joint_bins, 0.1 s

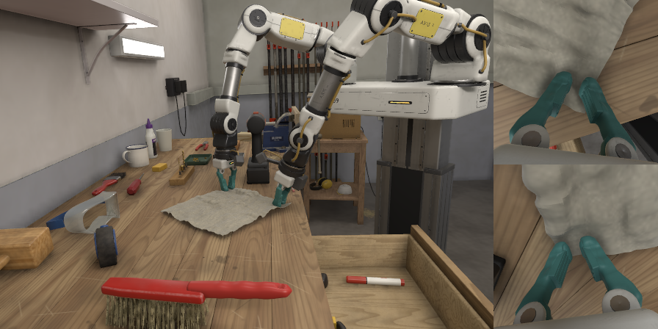R joints 34 64 14 100 -37 20 -85, 419 -318 895, 0 0 -100, 100 5 0, 10. L joints -14 70 22 95 -42 5 -15, 407 -110 896, 9 -36 -93, -97 -24 0, 9. Torso joints 835. Camera 1056 519 1238, -63 -73 -25, -75 66 -5

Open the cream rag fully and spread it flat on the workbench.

129 128 128 128 128 128 127 35 128 128 128 128 128 128 128 34 128
